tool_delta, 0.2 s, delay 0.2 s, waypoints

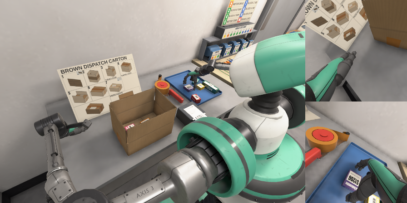R 317 653 934, -8 99 -13, -54 7 84, 84, tips 15 -3 125, 24 96 125, 6 96 125, -10 40 66, -21 39 60. L -291 609 372, 4 97 -23, 20 -23 -95, 30, tips 55 -104 74, 27 -144 97, 5 -153 102, -17 -145 97, -39 -123 85. Base. Camera 692, 5 66 75, 100 -7 0

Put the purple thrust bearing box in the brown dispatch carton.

R498501517500500499499t500500500i500500500m500500500r500500500l500500500 L500500500500500500499t500500501i500501501m500499499r500500500l500501500 B500500500
